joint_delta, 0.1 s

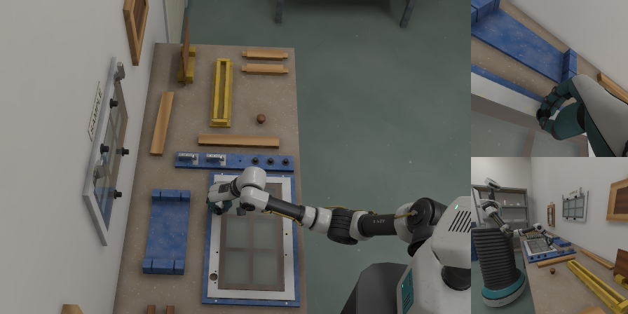R joints 30 18 79 16 -69 0, 596 -365 35, 1 0 -100, 100 -7 1, 8, tips 15 33 124, 24 57 125, 6 56 125, -10 43 56, -22 42 51. Torso joints 328. Base. Camera 467 537 1657, 5 -57 -82, -99 -13 3

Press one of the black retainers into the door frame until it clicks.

R502502506501488502502t500498500i499501500m500502500r500499500l500500500 B500500500
